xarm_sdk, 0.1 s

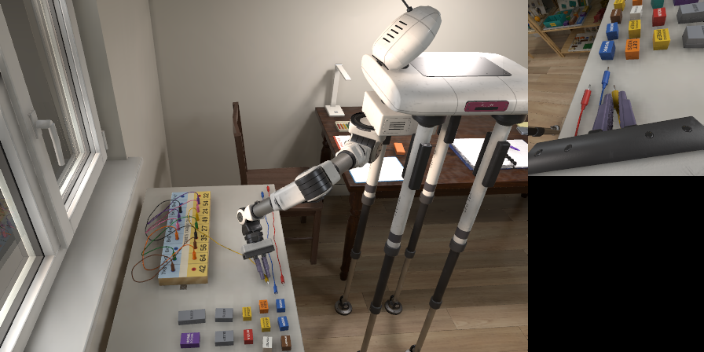R 621 264 784, -24 75 -62, 96 29 -1, 11. Base. Camera 735 1275 1907, -8 -82 -56, -100 8 2
arm.set_servo_cartesian([620.8, 264.5, 784.1, -178.8, -51.6, 106.2])
arm.set_gripper_position(85)
base.move(0.0, 0.0, 0.0)

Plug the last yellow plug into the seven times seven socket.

arm.set_servo_cartesian([635.3, 248.5, 835.3, -179.4, -50.5, 108.1])
arm.set_gripper_position(4)
